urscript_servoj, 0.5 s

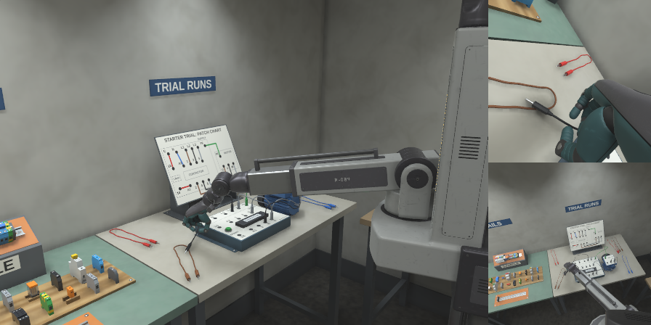R joints -9 81 123 -11 -46 5, 748 97 53, 0 -13 -99, 99 11 -1, 1, tips 18 33 104, 18 63 104, 6 37 87, -9 31 78, -18 32 70. Torso joints 704. Base. Camera 34 1213 667, 41 -88 -26, -91 -42 -1
servoj([-0.1595, 1.4222, 0.123, -0.1838, -0.7955, 0.0940])
rq_move(251)
set_thumb([0.018, 0.033, 0.104])
set_index([0.018, 0.063, 0.104])
set_middle([0.006, 0.037, 0.087])
set_ring([-0.009, 0.031, 0.078])
set_little([-0.018, 0.032, 0.070])
set_torso([0.704])
set_base([0.000, 0.000, 0.0000])

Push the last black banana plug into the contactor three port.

servoj([-0.1643, 1.4063, 0.130, -0.1760, -0.7753, 0.0921])
set_middle([0.006, 0.036, 0.087])
set_little([-0.018, 0.032, 0.071])
set_base([0.000, 0.000, 0.0001])
